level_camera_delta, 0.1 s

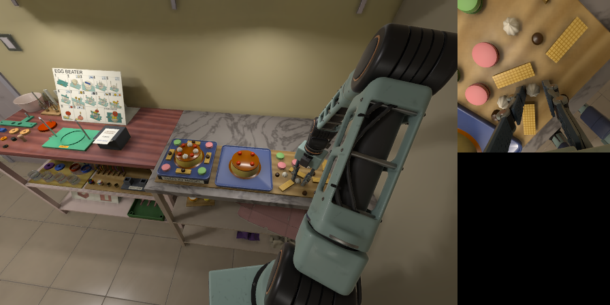R 311 661 470, 0 100 -1, 73 0 -69, 36. Base. Camera 695, 0 72 69, 100 0 0

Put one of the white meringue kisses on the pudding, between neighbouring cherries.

R500500500500500500488 B500500500
